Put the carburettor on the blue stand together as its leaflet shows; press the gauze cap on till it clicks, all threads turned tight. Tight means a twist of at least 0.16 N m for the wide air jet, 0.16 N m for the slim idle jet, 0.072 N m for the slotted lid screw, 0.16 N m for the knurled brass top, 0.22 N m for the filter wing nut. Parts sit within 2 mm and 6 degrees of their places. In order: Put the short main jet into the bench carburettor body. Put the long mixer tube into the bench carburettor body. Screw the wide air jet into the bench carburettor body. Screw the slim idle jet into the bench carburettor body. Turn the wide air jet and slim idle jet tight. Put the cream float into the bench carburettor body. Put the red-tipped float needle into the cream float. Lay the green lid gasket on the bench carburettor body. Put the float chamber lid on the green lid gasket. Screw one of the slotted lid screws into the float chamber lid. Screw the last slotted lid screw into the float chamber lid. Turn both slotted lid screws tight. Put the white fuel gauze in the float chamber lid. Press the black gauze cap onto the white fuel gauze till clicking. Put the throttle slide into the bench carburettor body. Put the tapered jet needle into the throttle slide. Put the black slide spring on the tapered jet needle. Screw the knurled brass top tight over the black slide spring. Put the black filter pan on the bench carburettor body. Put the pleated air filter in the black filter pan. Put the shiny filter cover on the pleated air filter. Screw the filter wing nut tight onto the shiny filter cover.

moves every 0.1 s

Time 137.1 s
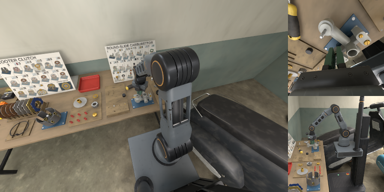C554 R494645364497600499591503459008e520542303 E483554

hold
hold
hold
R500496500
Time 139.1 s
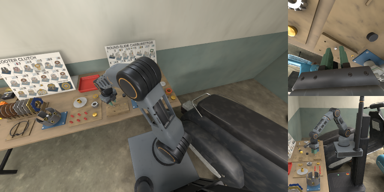C554 R444649344500600501550499587021e497549300 E483554

R496511499500496501500
R500506500
hold
hold
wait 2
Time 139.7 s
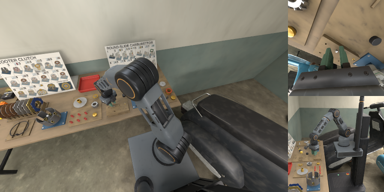C554 R444651344500600501548500588021e496550301 E483554

R500502500
R500505500500501500500
R500509500
R500511500
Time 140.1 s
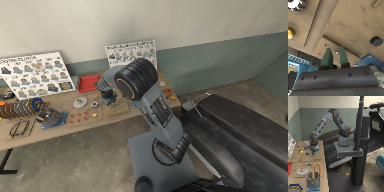C554 R444654344500600501549500587021e495551302 E483554

R499509500
R499505500
R500502500
hold
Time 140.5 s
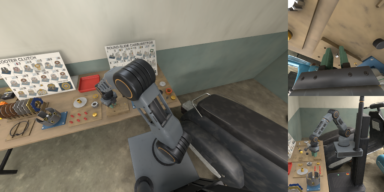C554 R443656344500600501549500587021e494552303 E483554

R500500500500500500479
R500500500
hold
hold
hold
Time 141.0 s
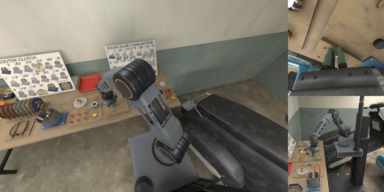C554 R443656344500600501549500587008e494552303 E483554

hold
hold
hold
R500494500
R501488500
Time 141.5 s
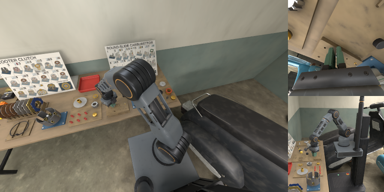C554 R444655344500600501549500587008e494552302 E483554

R504485500
R507486501500498500500
R511488501500487499500
R515491501500474499500
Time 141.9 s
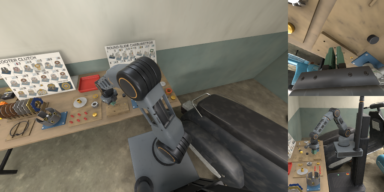C554 R446650344500600501542499591008e498548300 E483554

R521491501500467500500
R525489501500464500500
R527487501500463500500
R527487501500463500500
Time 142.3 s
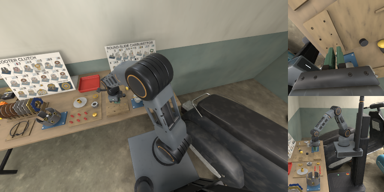C554 R456645345500600501492499600008e505544298 E483554

R528487501500463500500
R528487501500462499500
R527488501500462499500
R527488501500463500500
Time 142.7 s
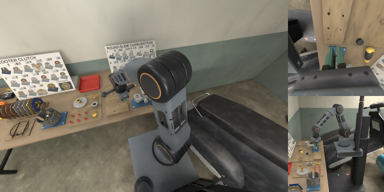C554 R468640345500600501440499580008e513540293 E483554

R527487501500463500500
R527488501500463499500
R527493501500463499500
R526499501500465500500
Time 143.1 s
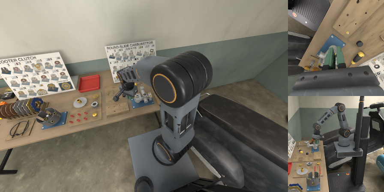C554 R480635345500600501407500537008e521537288 E483554

R520506501500473500500
R513511500500482500500
R506511500500490500500
R502508500
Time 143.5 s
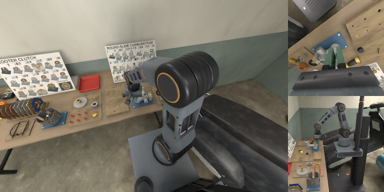C554 R486639345500600500400500508008e522537288 E483554

R500504500
R500502500
hold
hold
hold
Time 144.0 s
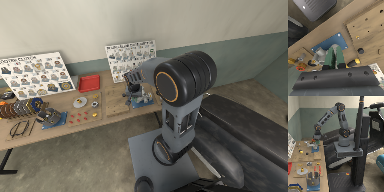C554 R486640345500600500400500507008e521537289 E483554

R500500500500500499500
R500501500501500499500
R500503500501500498500
R500504500502500498500
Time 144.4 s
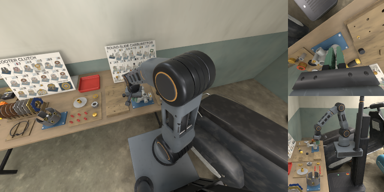C554 R486641345502600502400502507008e521538289 E483554

R500504500502500498500
R500504499
R501503500
R500503500
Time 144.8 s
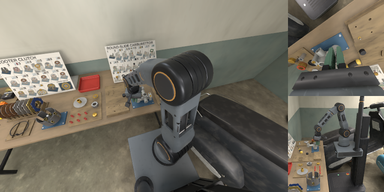C554 R486642345503600503400503507008e520538290 E483554

R500503500
R500504500
R500504500
R500505500
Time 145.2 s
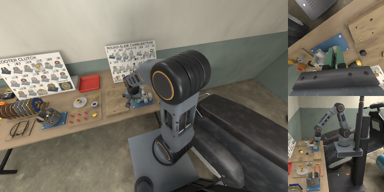C554 R486644345503600503400503507008e520538291 E483554

R500505500
hold
R500501500
R500500500
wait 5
R500500500500500500510
hold
hold
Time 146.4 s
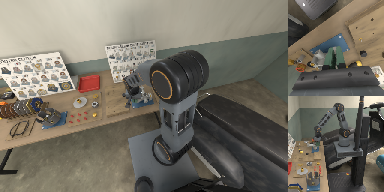C554 R486645345503600503400503507008e519538291 E483554

hold
hold
hold
R500497500
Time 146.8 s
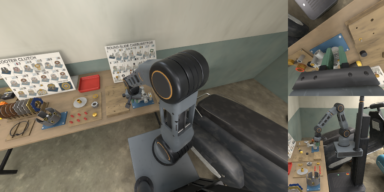C554 R486645345503600503400503507018e519538291 E483554

R500492500
R501489501499501501536
R501490502498503503500
R501491504498510503500
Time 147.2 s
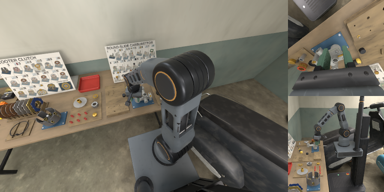C554 R486641346500600501401500511040e521538290 E483554

R501493504498521501500
R502494507499530500500
R503494509500534500500
R504495510500536500500
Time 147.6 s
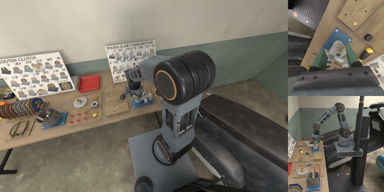C554 R487638349500600500415500553054e521538290 E483554

R504499510500537500500
R504504511500537500500
R504507510500536500500
R503508508500531500500
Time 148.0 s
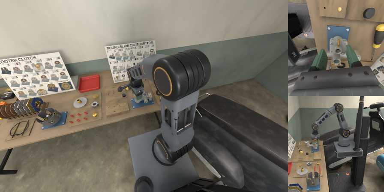C554 R489640353500600500455500589054e521539293 E483554

R502508506500524500500
R501508504500516499500
R501507502500507499500
R500505500
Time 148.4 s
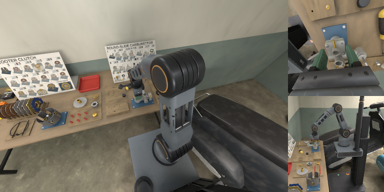C554 R490643355501600500473500596054e520540296 E483554

hold
R500501500
hold
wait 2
R500502500
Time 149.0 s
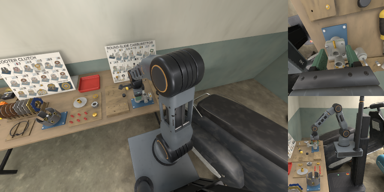C554 R489643355501600500473500596054e519540296 E483554

R500504500500500501500
R500505500
R500505500
R500503502
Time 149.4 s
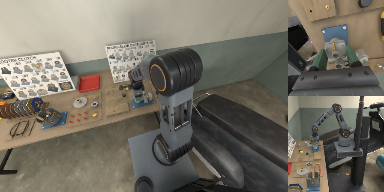C554 R489645355500600500473500596054e519540298 E483554

R498501503
R490500502
R482500499
R478499498
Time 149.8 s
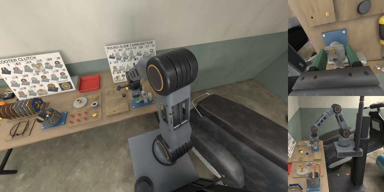C554 R485646355500600500472500596056e517541299 E483554

R478499497
R486499496501501501500
R498499496
R517499500
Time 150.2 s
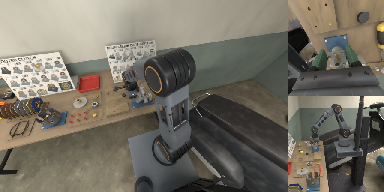C554 R482645353500600500473500596054e516541298 E483554

R532500504
R533500505
R526500503
R523500502
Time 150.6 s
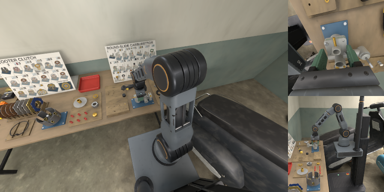C554 R494645355499600501473499596056e521540296 E483554

R521500503
R513501504
R502501504
R483500500
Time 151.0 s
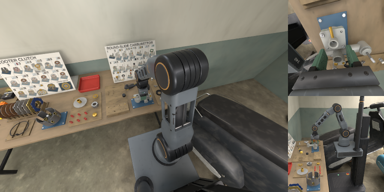C554 R497645357499600500473499596054e522540297 E483554

R468500496
R467500495
R474499497
R477499497
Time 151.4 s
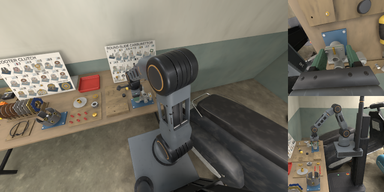C554 R485645355500600500473500596056e517541299 E483554

R478499497
R486500496
R498500496
R517500500
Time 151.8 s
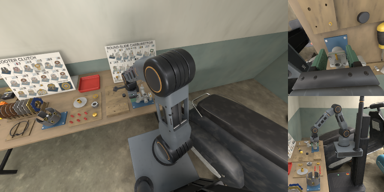C554 R482646353500600500473500596054e516541298 E483554

R532499504
R533500505
R526500503
R524500502
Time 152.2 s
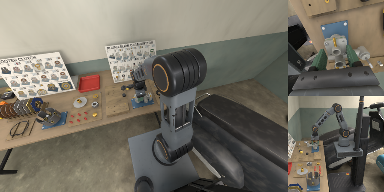C554 R494645355499600501473499596056e521540296 E483554

R522500503
R513501504
R502501504
R483500500
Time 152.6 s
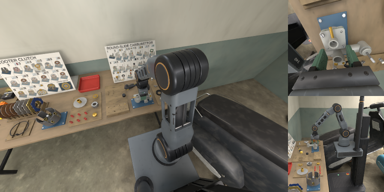C554 R497645357499600500473499596054e522540297 E483554

R468500496
R467500495
R474500497
R477500497
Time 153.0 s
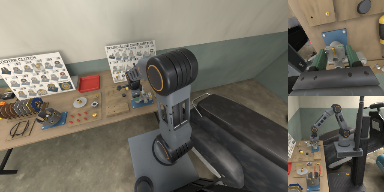C554 R485646355500600500473500596055e517541299 E483554

R478499497
R486499496
R498499496
R517500500
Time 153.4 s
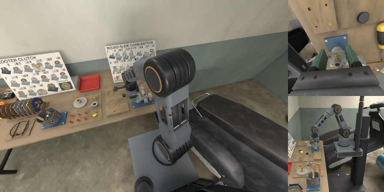C554 R482645353500600500473500596054e516541298 E483554

R533500504
R533500505
R526500503
R523500502
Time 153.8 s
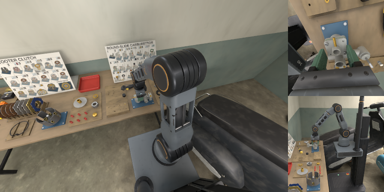C554 R494645355499600501473499596056e521540296 E483554

R522500503
R514500504
R505500504
R500500503
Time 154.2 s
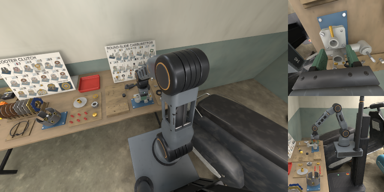C554 R498645357499600500473499596054e522540297 E483554

hold
hold
hold
R483500497
R467500494
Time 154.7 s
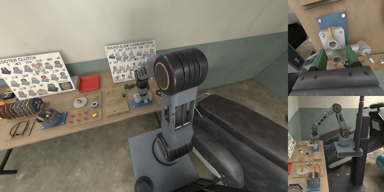C554 R495645357499600500473500596054e521540298 E483554

R465500495
R474500497
R477500498
R478500497
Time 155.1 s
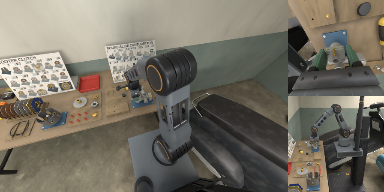C554 R484646354501600500473500596056e516541299 E483554

R486499496
R498499496
R517499500
R532500504
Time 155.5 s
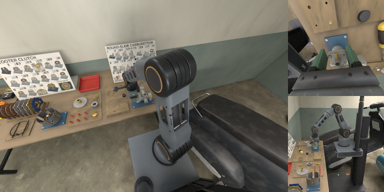C554 R484645353500600500473500596054e517541297 E483554

R533500505
R526500503
R524500502
R522500503
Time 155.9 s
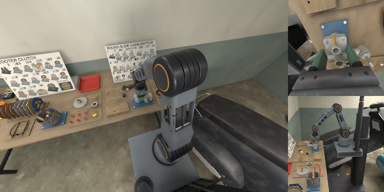C554 R495645355499600501473499596056e521539296 E483554

R514500504
R502500504
R482500500
R467500496
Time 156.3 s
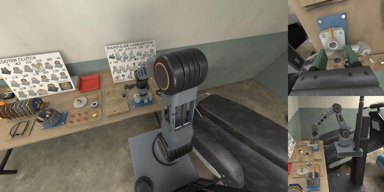C554 R495645357499600500473499596054e521540298 E483554

R467500495
R474500497
R477500497
R478499497
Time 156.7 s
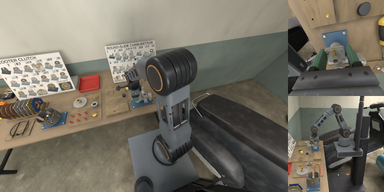C554 R484646354500600500473500596056e516541299 E483554

R486499496
R497499496
R516500500
R533500504
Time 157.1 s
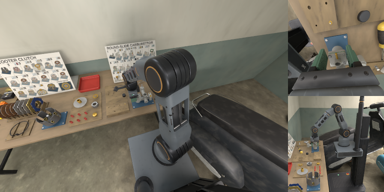C554 R483645353500600500473500596054e517541298 E483554

R533500505
R526500503
R523500502
R522500503
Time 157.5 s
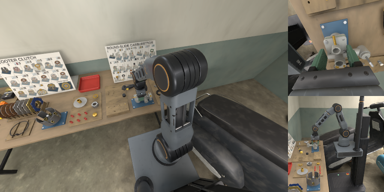C554 R495645355499600501473499596056e522539296 E483554

R514500504
R503500504
R485500499
R470500493
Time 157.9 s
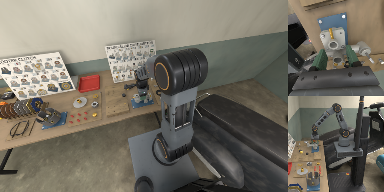C554 R495645356499600500473499596054e521540297 E483554

R476500493
hold
hold
hold
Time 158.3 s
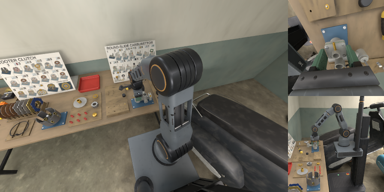C554 R490645355500600500473500596054e519540297 E483554

hold
R500497500
R499493501500500500496
R497485507501498497500
